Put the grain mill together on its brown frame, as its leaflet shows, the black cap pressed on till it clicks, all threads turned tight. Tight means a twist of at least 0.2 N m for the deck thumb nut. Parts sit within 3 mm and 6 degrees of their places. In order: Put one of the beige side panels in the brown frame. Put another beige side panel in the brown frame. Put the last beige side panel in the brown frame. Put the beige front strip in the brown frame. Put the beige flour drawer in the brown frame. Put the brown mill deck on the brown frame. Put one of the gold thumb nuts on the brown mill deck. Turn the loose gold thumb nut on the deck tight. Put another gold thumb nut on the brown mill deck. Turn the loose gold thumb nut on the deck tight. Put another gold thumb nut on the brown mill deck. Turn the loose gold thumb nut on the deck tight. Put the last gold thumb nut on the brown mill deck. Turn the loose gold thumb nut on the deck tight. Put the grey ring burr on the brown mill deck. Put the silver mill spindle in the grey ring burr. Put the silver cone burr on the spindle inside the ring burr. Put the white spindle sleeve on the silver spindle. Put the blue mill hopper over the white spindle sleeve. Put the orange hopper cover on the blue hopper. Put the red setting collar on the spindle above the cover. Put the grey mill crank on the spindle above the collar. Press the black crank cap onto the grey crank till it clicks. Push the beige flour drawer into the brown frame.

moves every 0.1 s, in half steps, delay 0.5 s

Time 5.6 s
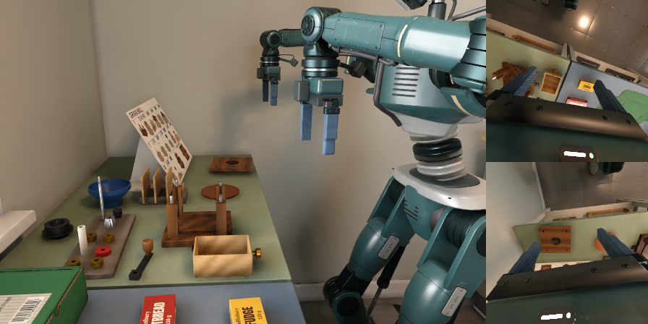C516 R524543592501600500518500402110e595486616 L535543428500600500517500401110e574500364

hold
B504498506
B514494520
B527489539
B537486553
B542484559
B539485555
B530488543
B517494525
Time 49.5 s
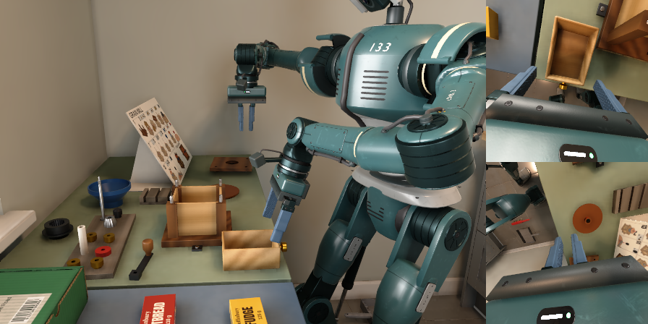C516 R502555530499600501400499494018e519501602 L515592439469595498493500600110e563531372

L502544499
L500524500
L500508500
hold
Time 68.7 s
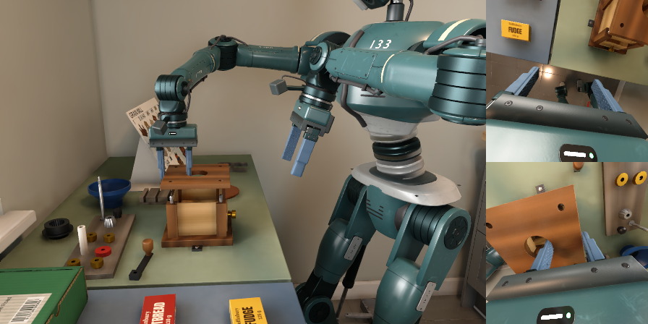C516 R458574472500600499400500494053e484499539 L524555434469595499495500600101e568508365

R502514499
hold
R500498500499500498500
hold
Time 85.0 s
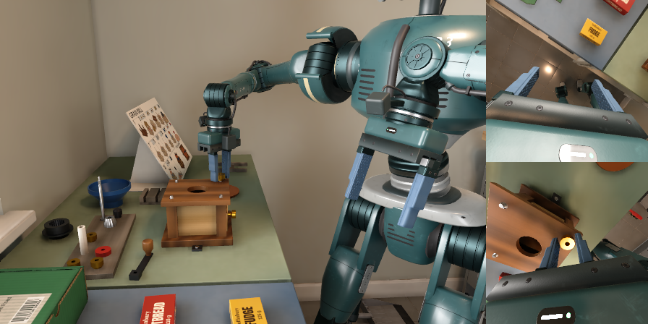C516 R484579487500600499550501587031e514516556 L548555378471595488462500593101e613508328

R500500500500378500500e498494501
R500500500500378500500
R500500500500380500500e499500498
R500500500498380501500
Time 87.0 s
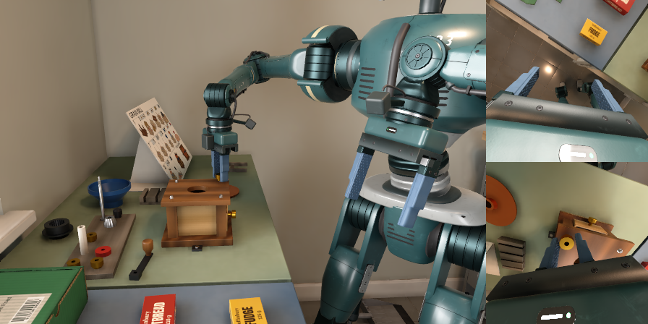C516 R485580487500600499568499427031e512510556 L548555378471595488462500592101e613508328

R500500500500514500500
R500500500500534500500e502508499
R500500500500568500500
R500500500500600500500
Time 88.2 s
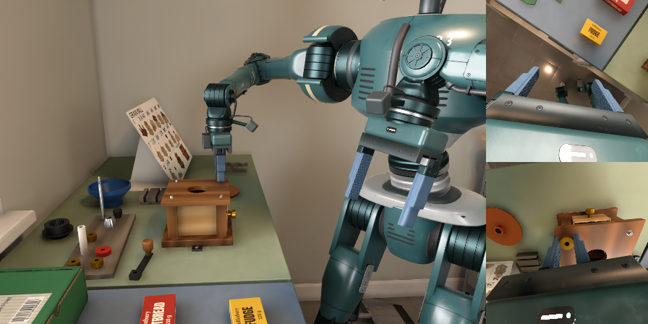C516 R484580487500600499497499400024e512511556 L548555378471595488462500593101e613508328

R499500498500618500500e500508500
R499500498500620500500
R499500498500618500500
R499500498500618500500e501504502
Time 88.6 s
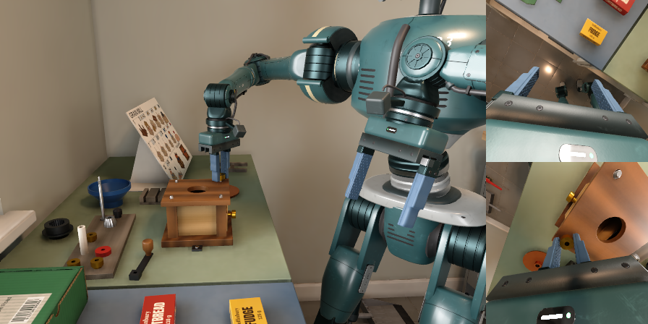C516 R485580488500600499416499446024e513513556 L548555378471595488462500593101e613508328

R499500498498618501500
R499500498498618501500e504512499
R499500498500618500500
R499500498500618500500
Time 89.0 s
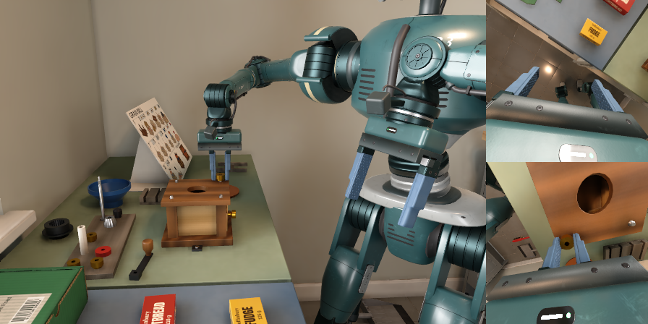C516 R485580488500600499402500519024e513513556 L548555378471595488462500593101e613508328

R497500500500618500500e501506502
R497500500500618500500
R497500500500620500500e505512504
R497500500500620500500
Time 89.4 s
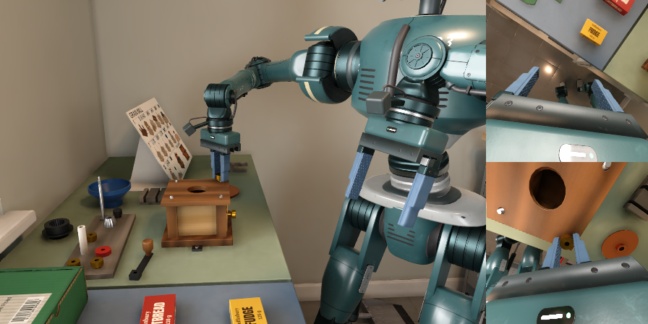C516 R485580487500600499450501587024e513515556 L548555378471595488462500593101e613508328

R497500500500618500500e503510500
R498500501500618500500
R498500501500618500500e506512501
R498500501500610500500
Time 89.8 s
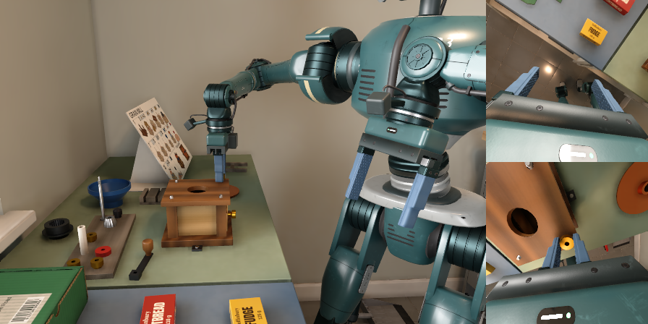C516 R485580487500600499544500590024e514517556 L548555378471595488462500592101e613508328

R498498501500570500500
R498498501501528502500
hold
hold
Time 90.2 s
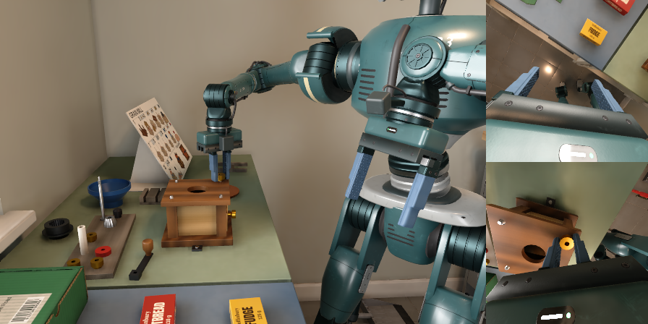C516 R485580487500600499594500535024e514518556 L548555378471595488462500592101e613508328

R498500501500450500510e500500500
R500500500500400500507
R500500500500380500500e498494501
R500500500500378500500
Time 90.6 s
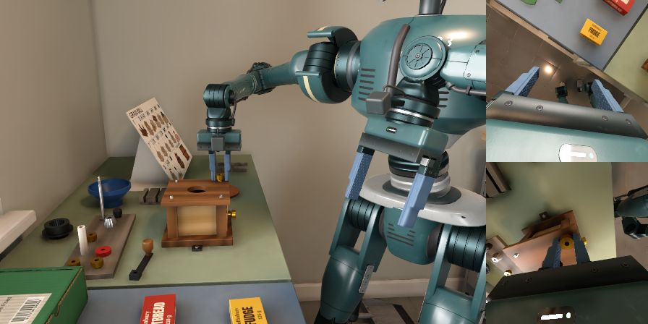C516 R485580487500600499600500493024e514519556 L548555378471595488462500593101e613508328

R498500501498378501500
R500500500500378500500e498492501
R500500500501378502500
R500500500501380502500e497496500
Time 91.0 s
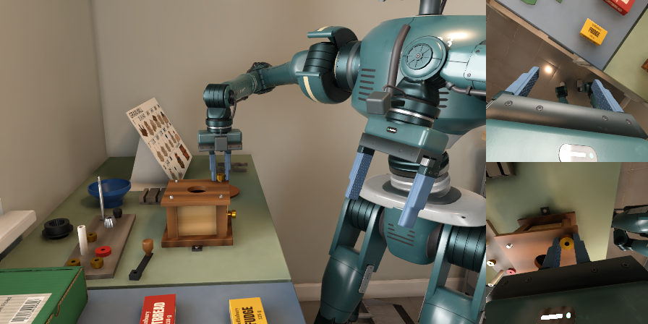C516 R485580487501600499588500548024e514518556 L548555378471595488462500593101e613508328

R500500500500380500500
R500500500500378500500e500498500
R500500500500378500500
R502500499500378500500
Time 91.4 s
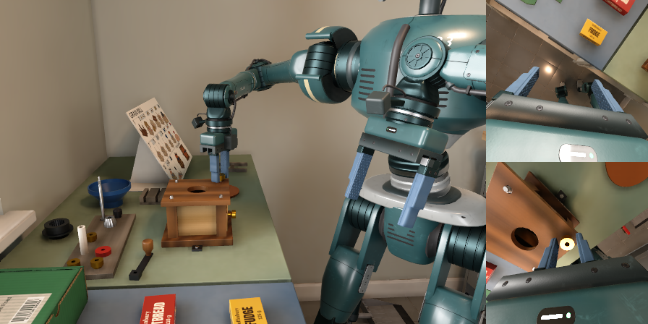C516 R484580487500600499529501596031e513516556 L548555378471595488462500592101e613508328

R500500500500380500500e500496500
R500500500500380500500
R500500500500380500500
R500500500500378500500e498492501
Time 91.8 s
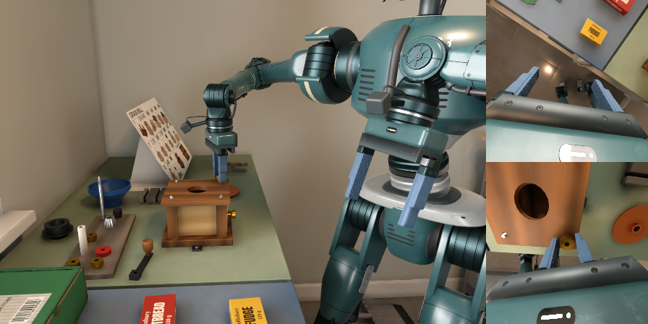C516 R484580487500600499435500576031e513515556 L548555378471595488462500593101e613508328

R500500500500378500500
R500500500500378500500e500500500
R500500500500380500500
R500500500500380500500
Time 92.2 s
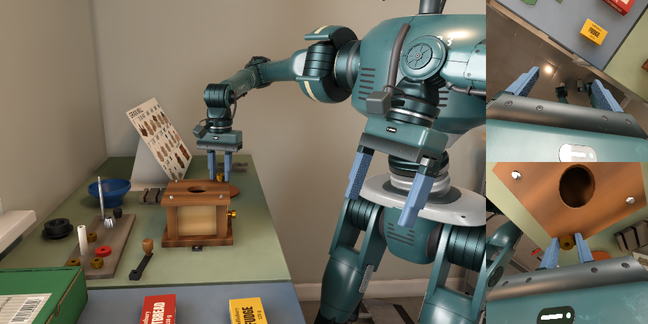C516 R484580487500600499400500510031e513513556 L548555378471595488462500593101e613508328

R500500500500378500500e499498498
R500500500500378500500
R500500500500380500500
R500500500501380502500e498494501
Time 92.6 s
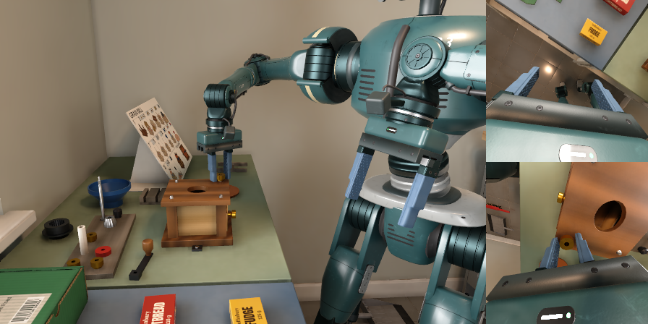C516 R484580487500600499430499429031e512512556 L548555378471595488462500592101e613508328

R500500500500378500500
R500500500500386500500
R500500500500428500500e501498502
hold
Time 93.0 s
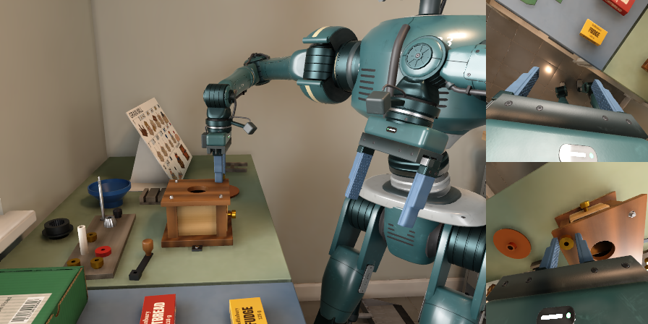C516 R484580487500600499511499401031e512510556 L548555378471595488462500592101e613508328

R500500500500496500500
hold
hold
R500500500500514500484
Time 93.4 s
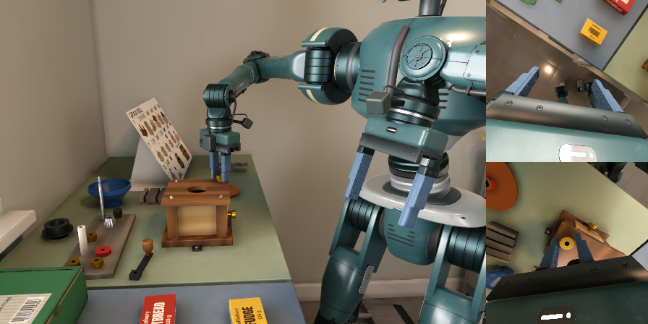C516 R484580487500600499580499440031e512510556 L548555378471595488462500592101e613508328

R500500500500534500500
R500500500500570500500
R500500500500600500500e503508500
R500500500500614500500
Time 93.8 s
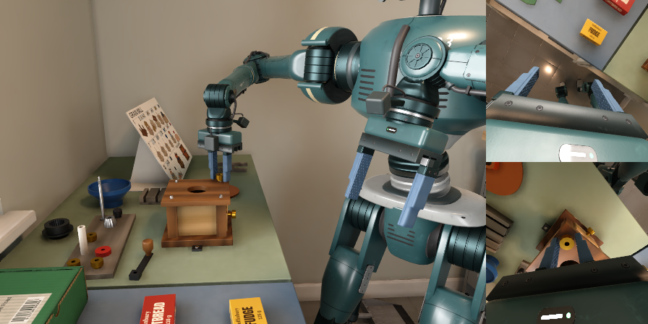C516 R484580487500600499583499445031e512510556 L548555378471595488462500593101e613508328

R500500500500618500500
R500500500500618500500e502508499
R500500500500618500500
R500500500500618500500
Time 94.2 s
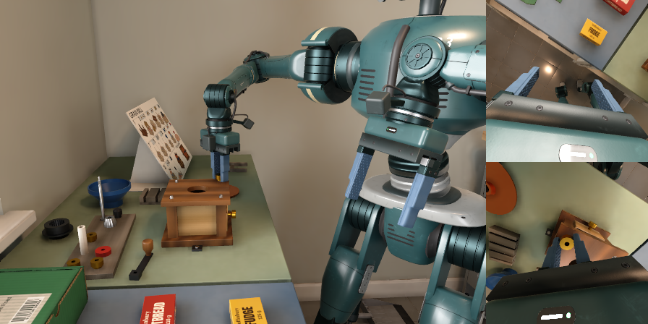C516 R484580487500600499540499408024e512510556 L548555378471595488462500593101e613508328

R500500500500618500500e501504502
R500500500500620500500
R499500498500620500500e501508502
R499500498500618500500
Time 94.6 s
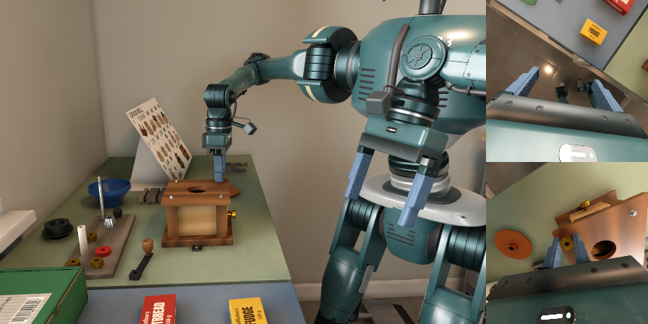C516 R484580487500600499466499406024e512512556 L548555378471595488462500593101e613508328

R499500498500618500500e501506502
R499500498500618500500
R499500498498618501500e505508504
R499500498498618501500
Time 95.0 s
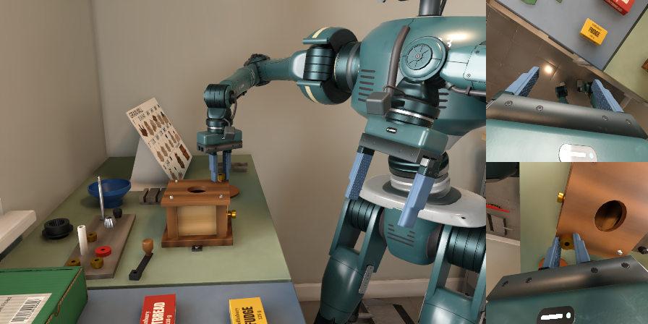C516 R485580488500600500403500476024e512512556 L548555378471595488462500593101e613508328

R499500498500618500500e501508502
R499500498500618500500
R499500498498618501500e506512501
R499500498498620501500
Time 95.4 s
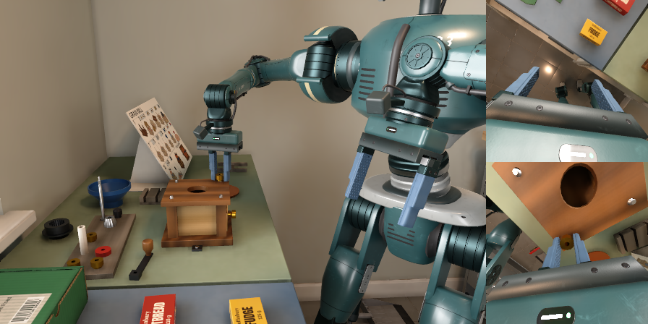C516 R485580488500600499413500549024e513514556 L548555378471595488462500593101e613508328

R497500500500620500500e502512499
R497500500500618500500
R497500500498618501500
R497500500498618501500e506510501
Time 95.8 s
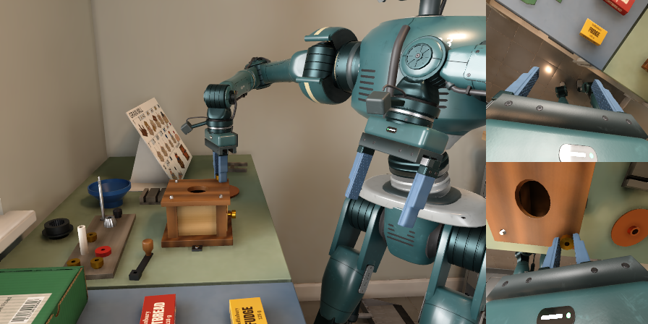C516 R485580487500600500480500598024e513515556 L548555378471595488462500592101e613508328

R498500501500618500500
R498498501498620501500
R498498501500612500500e506512501
R498498501500570500500
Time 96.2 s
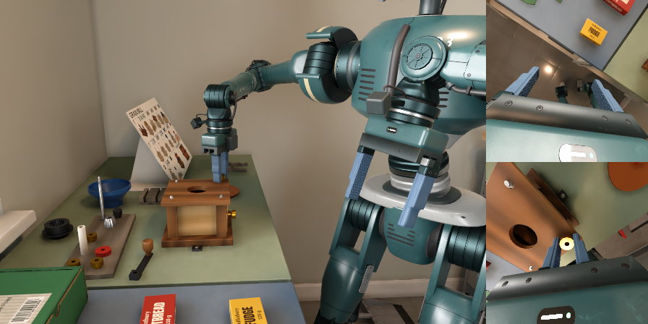C516 R485580487500600499562500578024e514517556 L548555378471595488462500593101e613508328

R498498501500526500500
hold
hold
R500500500500450500510
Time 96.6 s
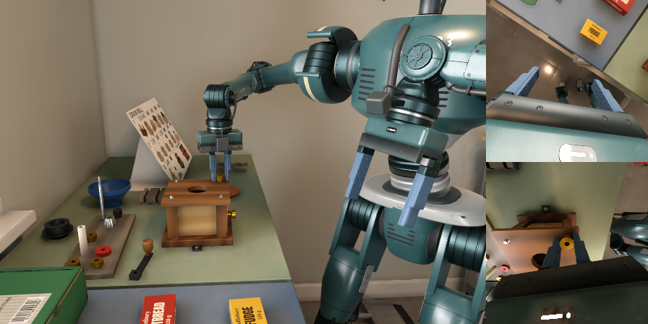C516 R485580487500600499600500505024e514519556 L548555378471595488462500592101e613508328

R500500500500402500507e496488501
R500500500500380500500
R500500500500378500500e498494501
R500500500500378500500
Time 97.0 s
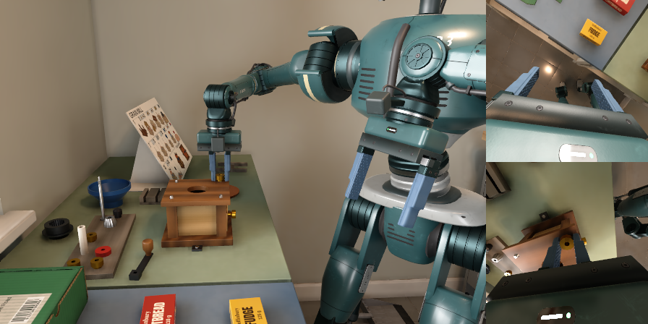C516 R485580487500600499600500497024e515519556 L548555378471595488462500593101e613508328

R500500500500380500500e498492501
R500500500500380500500
R500500500500380500500e498494501
R500500500500378500500
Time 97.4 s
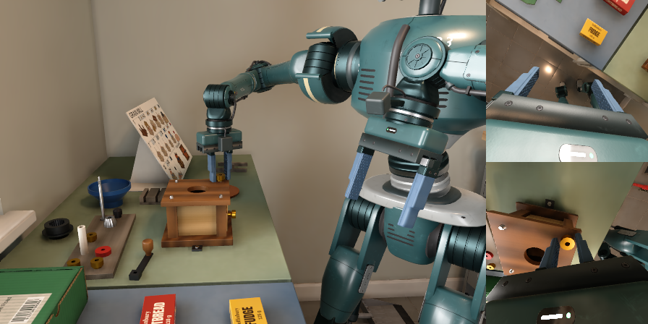C516 R484580487500600499575500566031e514517556 L548555378471595488462500592101e613508328

R500500500498378501500e503500500
R500500500498378501500
R500500500500380500500
R502500499501380502500e497494500
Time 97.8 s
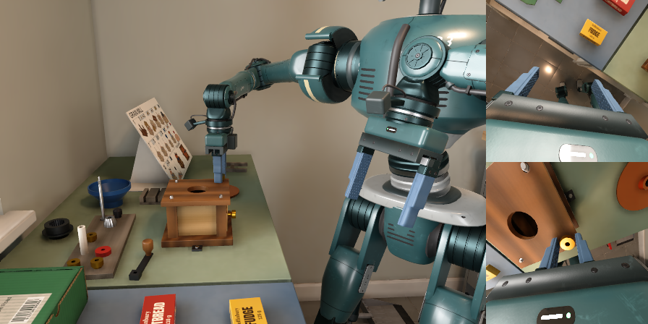C516 R484580487500600499496501600031e513515556 L548555378471595488462500592101e613508328

R500500500500380500500
R500500500500378500500e501500502
R500500500500378500500
R500500500500380500500
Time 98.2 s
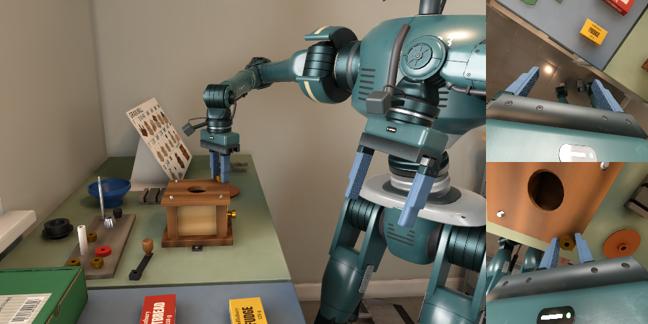C516 R484580487500600499420501560031e513513556 L548555378471595488462500593101e613508328

R500500500500380500500e498492501
R500500500500378500500
R500500500500378500500e500500500
R500500500500378500500
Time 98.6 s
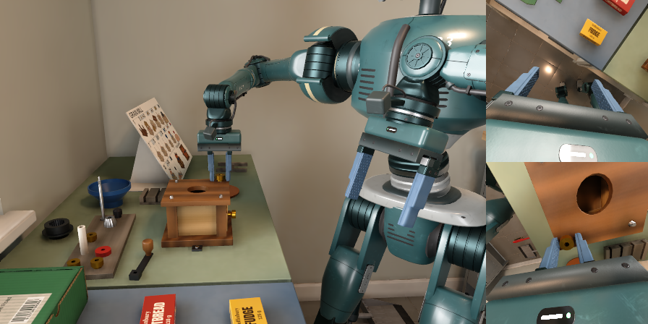C516 R484580487500600499403500476031e513513556 L548555378471595488462500593101e613508328

R500500500500380500500
R501500502500380500500e500496500
R500500500500378500500
R500500500498378501500
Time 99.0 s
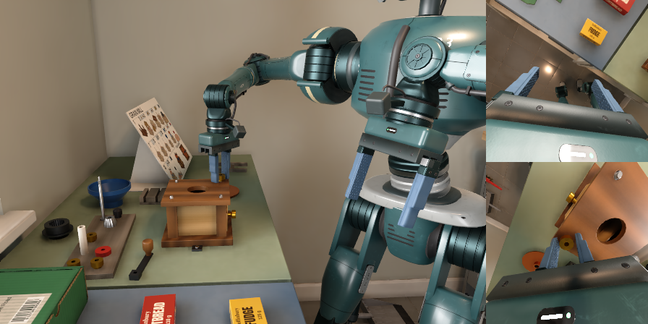C516 R485580487500600499457499410031e512512556 L548555378471595488462500592101e613508328

R500500500500388500500e500500500
R500500500501428502500
hold
R500500500500496500500
